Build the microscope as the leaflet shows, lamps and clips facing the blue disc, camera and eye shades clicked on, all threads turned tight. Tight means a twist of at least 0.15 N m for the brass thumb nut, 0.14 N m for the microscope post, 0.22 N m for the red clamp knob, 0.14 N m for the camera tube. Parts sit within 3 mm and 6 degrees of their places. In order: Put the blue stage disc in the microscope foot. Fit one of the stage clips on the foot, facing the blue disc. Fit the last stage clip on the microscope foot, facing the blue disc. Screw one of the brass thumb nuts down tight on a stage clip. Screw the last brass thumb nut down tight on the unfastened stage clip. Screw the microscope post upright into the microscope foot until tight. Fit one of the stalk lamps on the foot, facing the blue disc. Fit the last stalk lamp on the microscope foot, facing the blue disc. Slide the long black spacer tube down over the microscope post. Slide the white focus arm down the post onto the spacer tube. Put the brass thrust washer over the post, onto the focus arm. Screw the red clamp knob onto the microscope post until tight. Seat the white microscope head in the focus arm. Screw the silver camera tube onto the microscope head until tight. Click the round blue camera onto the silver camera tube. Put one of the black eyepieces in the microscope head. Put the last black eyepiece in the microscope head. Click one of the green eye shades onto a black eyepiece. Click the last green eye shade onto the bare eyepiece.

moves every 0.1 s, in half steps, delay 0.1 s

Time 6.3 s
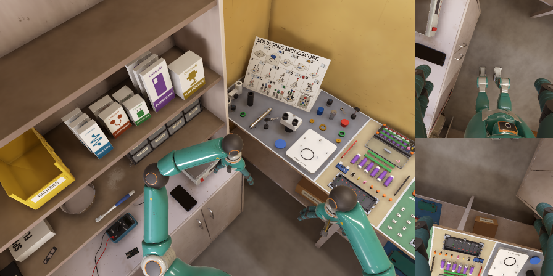C557 R579765324501600500411501545126t500425646i512574647m488574647e600743263 L504771376500600500590500456126t500575645i512426647m488426647e435739364

hold
R500494500 L500494498e501504506
R498480498e495478493 L500480498e506506515
R498464498e493462493 L498462498502500500500e510498517
R498448498502500498500e492454495 L498448498e511486511
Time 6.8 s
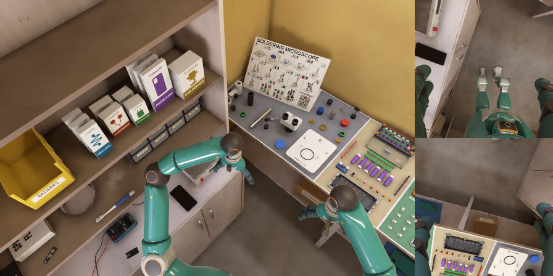C557 R578762324501600500411501545126t500425646i512574647m488574647e599741262 L504768376500600500590500456126t500575645i512426647m488426647e435739365

R498442498e492454499 L500442498e513478505
R500446498e494456499 L500448498500500500500e512474501
R500456498e496458498 L500456500e504468496
R500462500e496458496 L500460500e501462494
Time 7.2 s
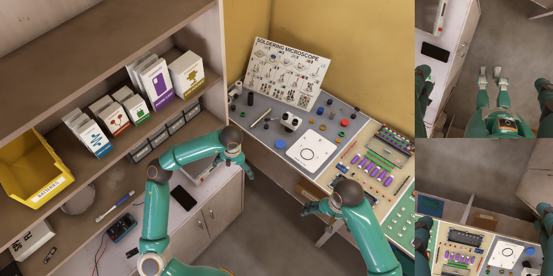C557 R578750323502600501411501545126t500425646i512574647m488574647e597730262 L504755375501600501590500456126t500575645i512426647m488426647e438735366

R500462502e496458496 L500462500e499458490
R502472504e496460496 L502472502e497462492
R503490506498500502500e500474498 L503492506498500500500e498478496
R503506506 L503506506
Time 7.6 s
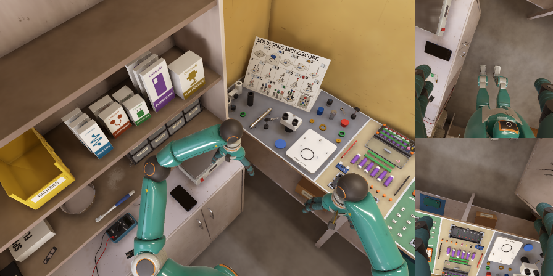C557 R578743323502600501411501545126t500425646i512574647m488574647e596721261 L504748375501600501590500456126t500575645i512426647m488426647e438726364

hold
L500500500
hold
hold
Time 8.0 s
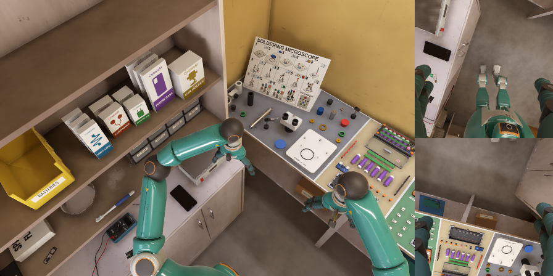C557 R579744324501600500411501545126t500425646i512574647m488574647e597720262 L504749376501600500590499456126t500575645i512426647m488426647e438726365

B501499501
B503497503
B507493507
B510489511
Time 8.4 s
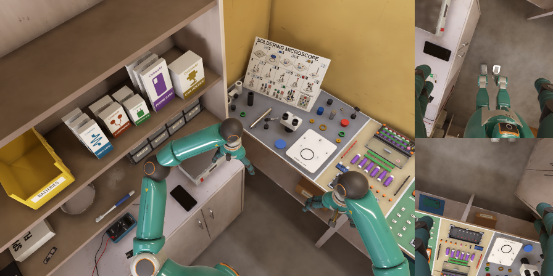C557 R579744325501600500410501544126t500425646i512574647m488574647e597720262 L504749377501600500590499457126t500575645i512426647m488426647e438725365

L504500500500500502500 B514486515
B517483518
B521480522
L500500502 B524477525
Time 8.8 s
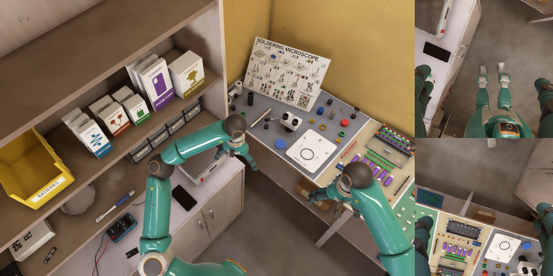C557 R584744333501600500408501540126t500425646i512574647m488574647e605720270 L507749381500600500592500461126t500575645i512426647m488426647e442725366

B526474528
B529471531
B532469533
B533468534
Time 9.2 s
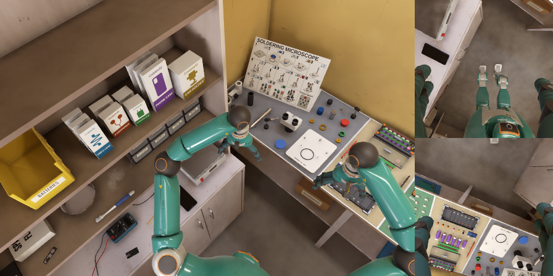C557 R593744348501600500405501532126t500425646i512574647m488574647e618720287 L511749389500600500595500469126t500575645i512426647m488426647e447725368

B535466536
B537465539
B538464540
B538463540
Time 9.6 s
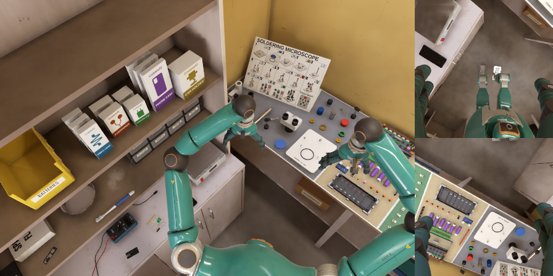C557 R601744369501600500402501521126t500425646i512574647m488574647e633720310 L516749400500600500598500480126t500575645i512426647m488426647e455725372

B539463540
B540462541
B539463541
B538464540
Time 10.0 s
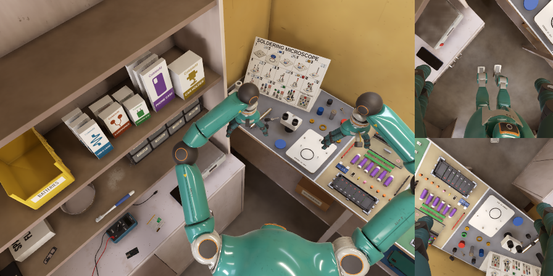C557 R608744392501600500400501509126t500425646i512574647m488574647e647720337 L520749413500600500600500492126t500575645i512426647m488426647e462725378

B537465538
B535465537
B533467535
B532470533
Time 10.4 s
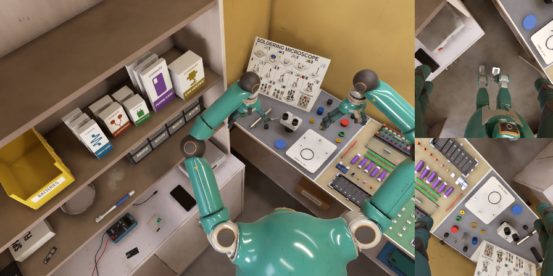C557 R612744415501600500400501497126t500425646i512574647m488574647e657720366 L522749426500600500600500504126t500575645i512426647m488426647e469725384

B530472531
L496500500 B527474529
B524476525
B521479522
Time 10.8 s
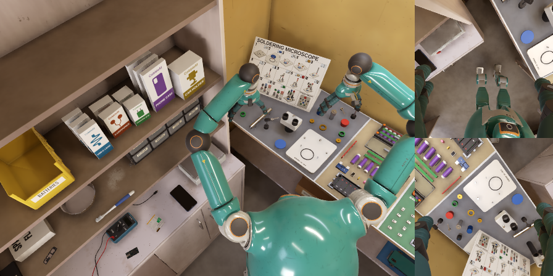C557 R613744434501600500401501488126t500425646i512574647m488574647e662720389 L522749436500600500599500513126t500575645i512426647m488426647e473725389

B517482519
B514486515
B511489512
B508492508
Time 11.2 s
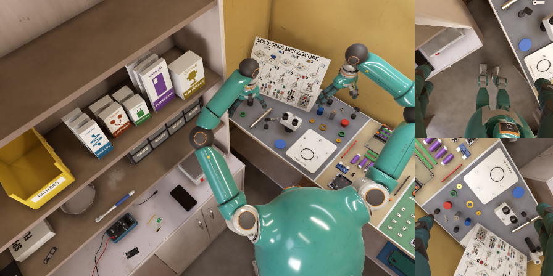C557 R613744444501600501402501483126t500425646i512574647m488574647e665720404 L522749442500600500598500518126t500575645i512426647m488426647e476725393

B504496504
hold
hold
R494484497t500504500i500496500m500496500e490486495 L498502478e485492486
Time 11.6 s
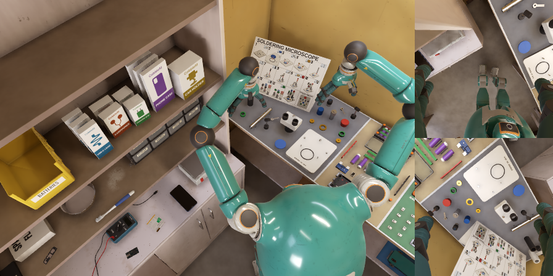C557 R613744446501600501402501481126t500425646i512574647m488574647e665720408 L522749443500600500598500519126t500575645i512426647m488426647e477725394

R488474501t500512500i500488500m500488500e479474492 L503506456e469482468
R460474502500498500500e462472502 L504510426e456470447
R429482502500496500500t500510499i500490499m500490499 L505512400e449464432
R401492503500492500500t500507499i500490499m500490499 L504514386e449472432
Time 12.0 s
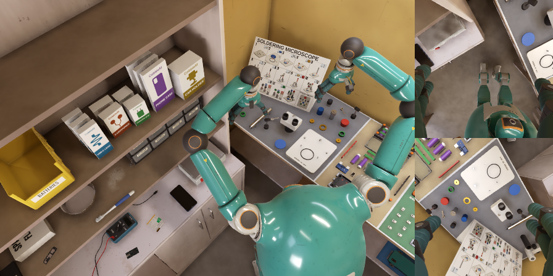C557 R607739447501600500402501480109t500436646i512562647m488562647e661716407 L522751431499600500598500519126t500575645i512426647m488426647e471722387

R387502506500490500500t500506500i500489500m500489500 L507518380e450488438
R383510505500490500500t500506500i500488500m500488500 L507516378498500498500e458494445
R387522504500490502500t500506500i500487500m500487500 L505516378e460496445
R399542503500488502500t500508500i500490500m500490500 L501516377e461500447
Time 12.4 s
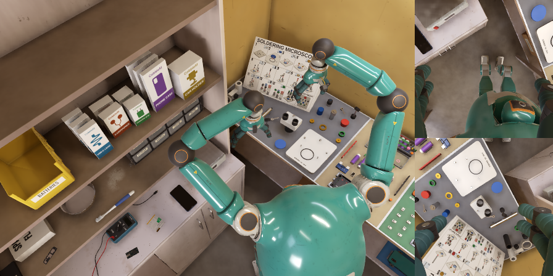C557 R583740448501600500404501474088t500444645i512549647m488549647e642713413 L523755405500600501598500520126t500575645i512426647m488426647e460718373

R415566503500488502500t500508500i500495500m500495500 L493520381e461508449
R439590503500488502500t500509500i500497500m500497500 L472526390e453518436
R464604502500488502500t500505500i500499500m500499500 L448532404
R484612500500490502500t500506500i500491499m500491499 L424536425
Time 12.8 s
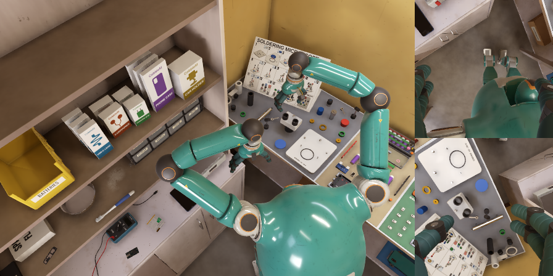C557 R566756449501600500406501465071t500454645i512542646m488542646e631716418 L519760380500600501598500520126t500575645i512426647m488426647e451719361

R496614500502492502500t500501500i500499500m500499500 L403538445
R500618500500494500500t500507500i500496500m500496500 L391542462
R500618500500496500500t500502500i500503501m500503501 L388542472
R502618500 L386542475
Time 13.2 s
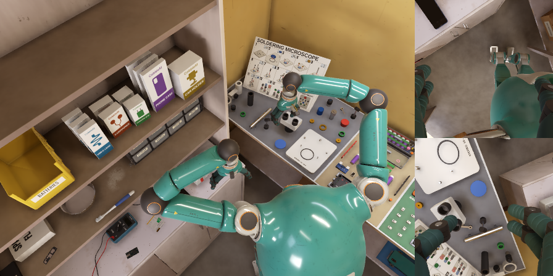C557 R565781449501600500409501459062t500459646i512538646m488538646e634725424 L498769369501600500598499520126t500575645i512426647m488426647e437733338

R502614498i500503500m500503500 L386542477e493574377
R502610498 L386542477
R500600500 L388544480e522552390
R500576500e495528511 L395548481e535524397
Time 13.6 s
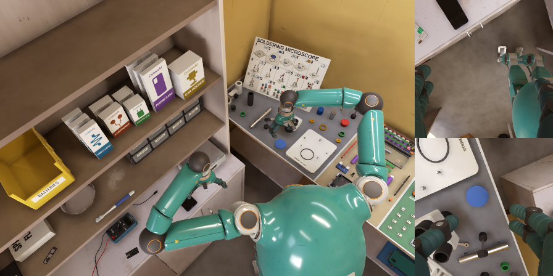C557 R565806449500600500409500459064t500459646i512540647m488540647e636735428 L473778364501600500598499520126t500575645i512426647m488426647e434750311

R500548500 L413546482e537506420
R500522500 L443544490
R500510500 L474538497
L492522501
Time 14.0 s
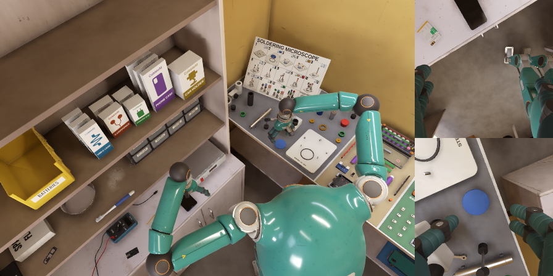C557 R565815449500600500409500459065t500459646i512541647m488541647e635740430 L458788361501600500598499520126t500575645i512426647m488426647e441753293

hold
hold
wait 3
L500500502
hold
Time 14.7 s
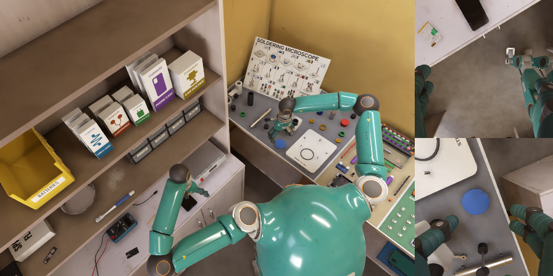C557 R565815449500600500409500459065t500459646i512541647m488541647e635740430 L457790361500600500598500520126t500575645i512426647m488426647e442754291

hold
hold
R506514505
R511530509
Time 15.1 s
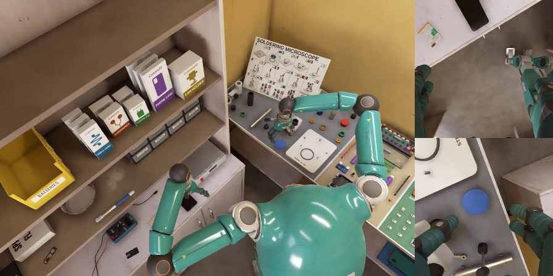C557 R565815449500600501409500459065t500459646i512541647m488541647e635740430 L457790362500600500598500520126t500575645i512426647m488426647e442754292

R517548512
R517560512
R511568509
R506566505498500502500
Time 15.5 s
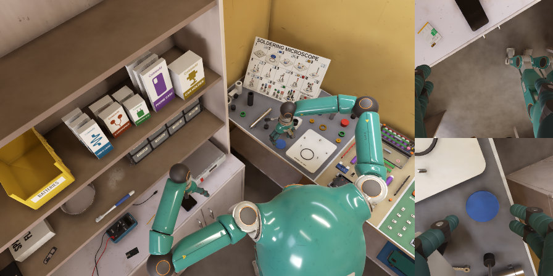C557 R569826452500600500409500459065t500459646i512541647m488541647e636745432 L457790362500600500598500520126t500575645i512426647m488426647e442754292

R504554502
R502540500500500500500
R500520500
hold
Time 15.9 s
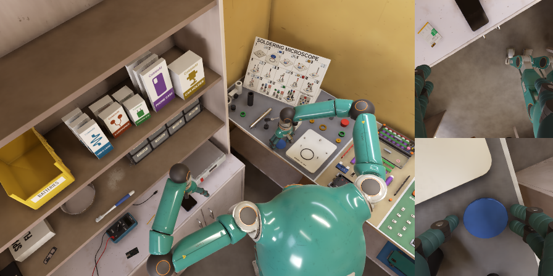C557 R569837452500600499409500459065t500459645i512541647m488541647e636752433 L457790362500600500598500520126t500575645i512426647m488426647e442754292

hold
R500502500
R500504500
R500500500t500499500
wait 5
Rt500501500i500499500m500499500
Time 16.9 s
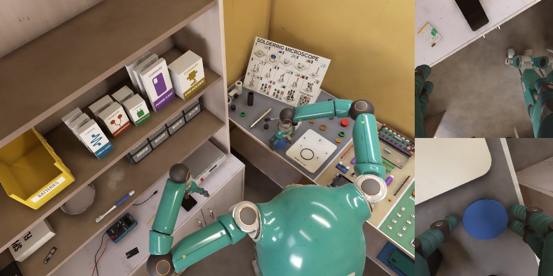C557 R569837452500600500409500459065t500458645i512541647m488541647e636752434 L457790362500600500598500520126t500575645i512426647m488426647e442754292

R498498500t500505500i500495500m500495500
hold
R498498502t500505500i500495500m500495500
Rt500505500i500495500m500495500
Rt500505500i500495500m500495500
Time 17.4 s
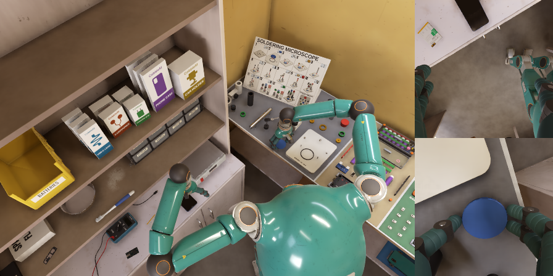C557 R569837452500600500409500459055t500463645i512536647m488536647e635752434 L457790362500600500598500520126t500575645i512426647m488426647e442754292

Rt500501500i500499500m500495500
Rt500503500i500498500m500498500
R500496498t500509498i500494499m500495499
R504478498t500514497i500490498m500491498
R511456495t500514497i500489498m500490498
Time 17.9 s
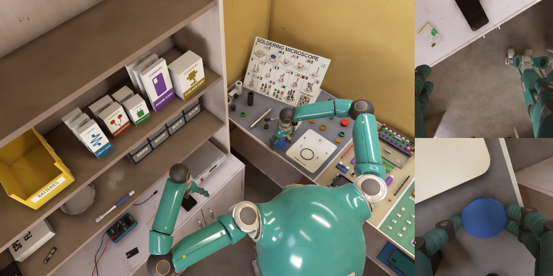C557 R569836452500600499409500459052t500465645i512534647m488534647e635752434 L457790362500600500598500520126t500575645i512426647m488426647e442754292

R532434483500494500500t500514497i500488498m500489498
R553422472500490500500
R564430465500488500500i500489498
R566450465500488500500
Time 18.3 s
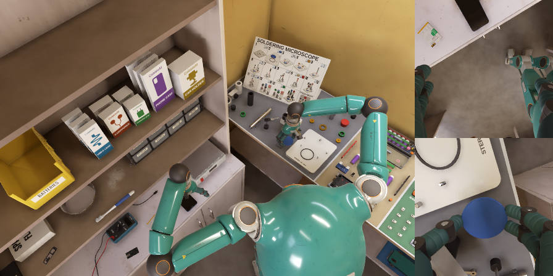C557 R577821448499600500411499454051t500466645i512534646m488533647e644744430 L457790362500600500598500520126t500575645i512426647m488426647e442754292

R566478465500490500500
R566504463500490498500
R566532463498490498500
R564548465498490500500e553516476
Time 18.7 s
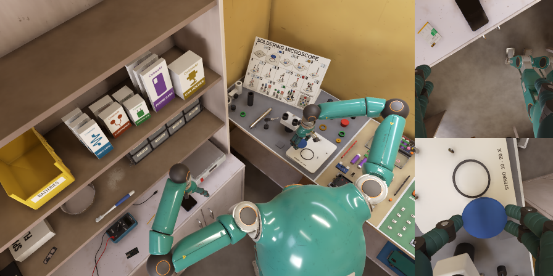C557 R591819440500600501415500447051t500466645i512534646m488533647e659741423 L457790362500600500598500520126t500575645i512426647m488426647e442754292

R547552475e536514484
R526542487500496500500
R509524495
hold
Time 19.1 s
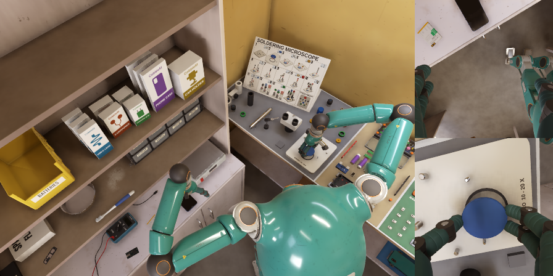C557 R600828435500600500417499443051t500466645i512534646m488533647e668744419 L457790362500600500598500520126t500575645i512426647m488426647e442754292

R500500500
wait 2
R498500500
R496502498
R496504498
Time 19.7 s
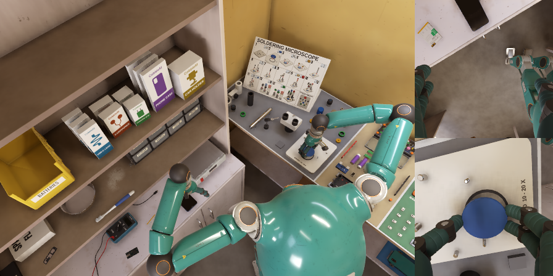C557 R600829434500600500417500444051t500466645i512534646m488533647e668744420 L457790362500600500598500520126t500575645i512426647m488426647e442754292

R496504498
R498504498
R498506500
R500508500
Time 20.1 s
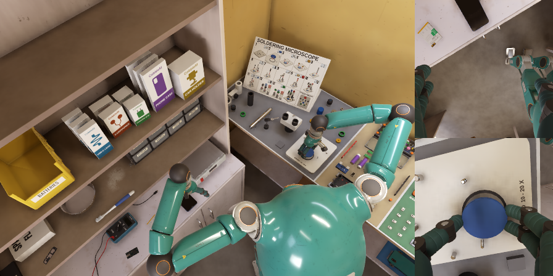C557 R599830434500600500417500444051t500466645i512534646m488533647e667745420 L457790362500600500598500520126t500575645i512426647m488426647e442754292

R500508500
R500506500
R500506500
R500508500
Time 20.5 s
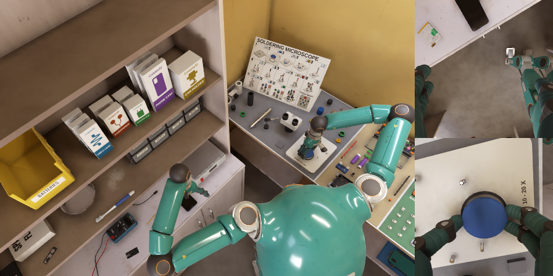C557 R599831434500600500417500444051t500466645i512534646m488533647e667746421 L457790362500600500598500520126t500575645i512426647m488426647e442754292

R500510500
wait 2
Rt500511498i500492499m500492499
Rt500504500i500497500m500497500
Rt500499500i500501500m500501500
Rt500498500i500502500m500502500
Rt500497500i500503500m500503500
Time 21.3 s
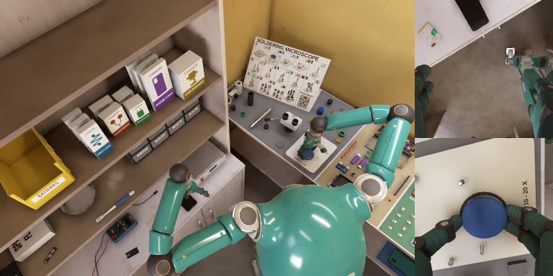C557 R599833434500600500417500444053t500464645i512535647m488534647e667746421 L457790362500600500598500520126t500575645i512426647m488426647e442754292

R500500500t500496500i500504500m500504500
Rt500495500i500504500m500504500
Rt500495500i500502500
Rt500498500i500501500
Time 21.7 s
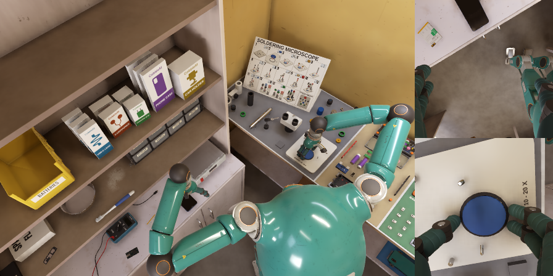C557 R599833434500600500417500444061t500460645i512539647m488538647e666746421 L457790362500600500598500520126t500575645i512426647m488426647e442754292

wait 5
R500498500
R500486500
R500472500
R500466500
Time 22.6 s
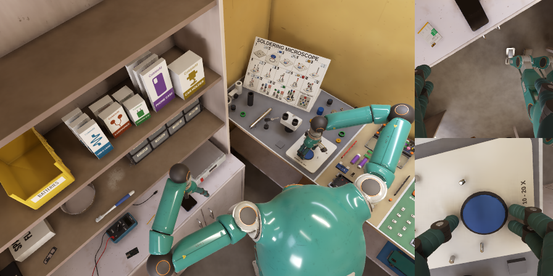C557 R599831434500600500417500444063t500459645i512539647m488539647e667746421 L457790362500600500598500520126t500575645i512426647m488426647e442754292

R500468500
R500480500
hold
hold
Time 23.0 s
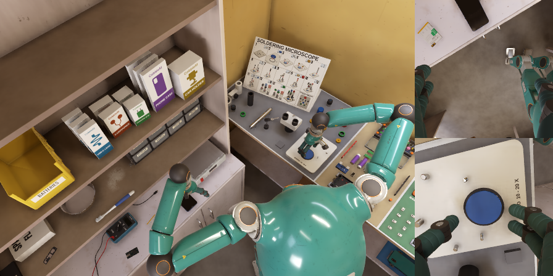C557 R599825434500600500417500444063t500459645i512539647m488539647e668743419 L457790362500600500598500520126t500575645i512426647m488426647e442754292

hold
Rt500499501i500502501m500502501
Rt500490503i500510502m500511502
Rt500480503i500522502m500522502
Rt500471500i500528500m500528500
Rt500479498i500522498m500522498
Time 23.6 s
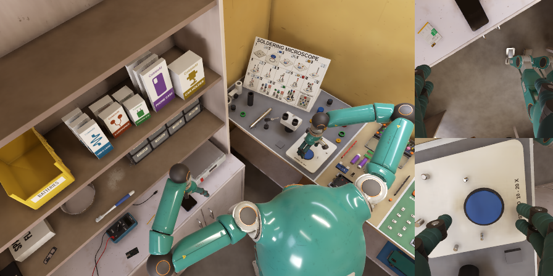C557 R599825434500600500417500444093t500444649i512554649m488555649e668743419 L457790362500600500598500520126t500575645i512426647m488426647e442754292

Rt500486497i500515497m500514497
Ri500507498
Rt500496499
hold
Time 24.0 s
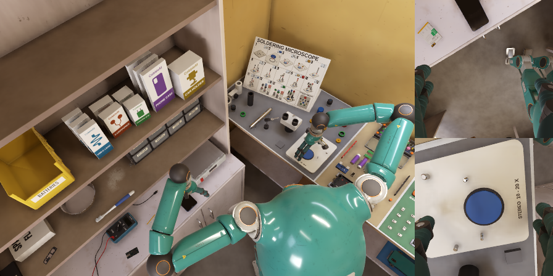C557 R599825434500600500417500444126t500426646i512573647m488573647e668743419 L457790362500600500598500520126t500575645i512426647m488426647e442754292

R500492500t500511500i500491500m500491500
R500478500t500512500i500488500m500487500
R498462504500494500500t500511499i500488500m500488500
R493446511500484500500t500508499i500489500m500489500
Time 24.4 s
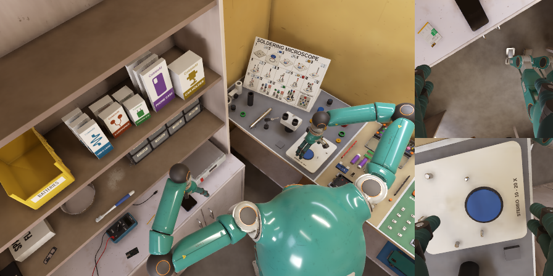C557 R599822434500600500418500443110t500436646i512563647m488563647e668743419 L457790362500600500598500520126t500575645i512426647m488426647e442754292

R485434523500470500500t500506500i500489500m500488500e486472496
R481434530500454500500t500506500i500489500m500488500
R476438534500444500500t500506500i500489500m500489499
R476446536500442500500t500507499i500489495m500488493
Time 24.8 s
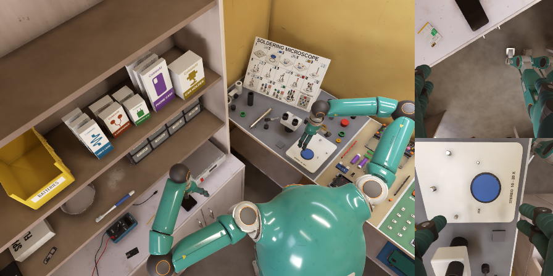C557 R596808439500600500436500423089t500444646i512550647m488549647e666738418 L457790362500600500598500520126t500575645i512426647m488426647e442753292

R476452536502442500500t500508500i500488491m500488489
R478460538502440500500t500509500i500487485m500487486
R476466540500440500500t500509496i500489488m500489490
R473474541500440500500t500509492i500490493m500490495
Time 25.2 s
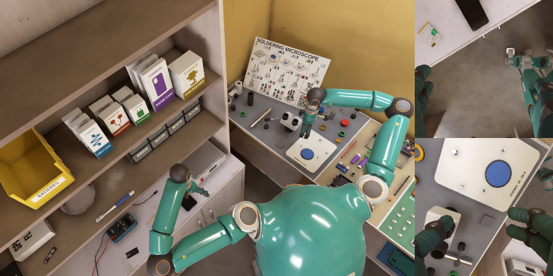C557 R591798447500600500475500403062t500453645i512534635m488532634e661736421 L457790362500600500598500520126t500575645i512426647m488426647e442753292

R471480543502440502500t500509488i500490497m500491498e464500516
R473486543502442502500t500512487i500488499m500494499e462500516
R473490543502440500500t500510492i500495500m500494500
R471494545502440500500t500508496i500495500m500495500
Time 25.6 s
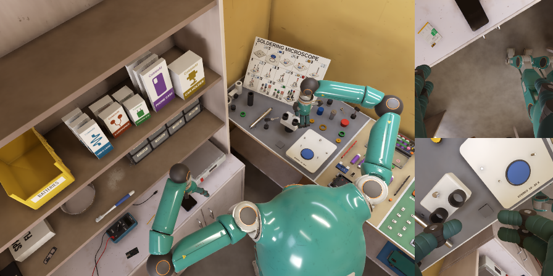C557 R585794457500600499519499402037t500468632i512521630m488523631e653737424 L457790362500600500598500520126t500575645i512426647m488426647e442754292

R471498545502440500500t500506499i500497500m500496500
R471502545502440500500t500505500
R471508545502440502500t500507500
R471508545502440502500m500499500
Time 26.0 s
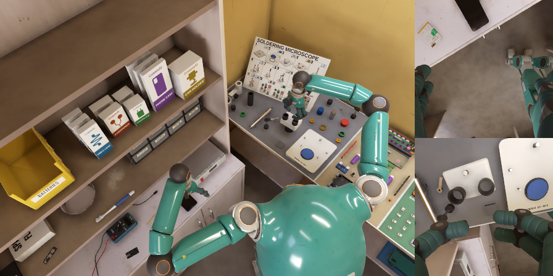C557 R579794467500600500560500420026t500475629i512518630m488518631e643740429 L457790362500600500598500520126t500575645i512426647m488426647e442754292

R471510545502440500500t500505500
R471512545502440500500t500501499i500498499m500498499
R471514545502440500500t500502500i500500501m500499500
R471518547502440500500t500501500i500500501m500501500
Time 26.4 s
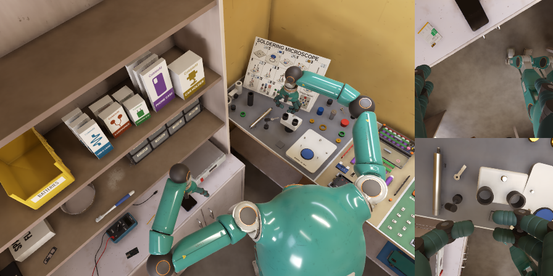C557 R572796477500600500589500454020t500480629i512517630m488517630e633744432 L457790362500600500598500520126t500575645i512426647m488426647e442754292

R471526547502442500500i500501500m500501500
R468536549502440502500
R471544545502442502500
R476554540502444500500
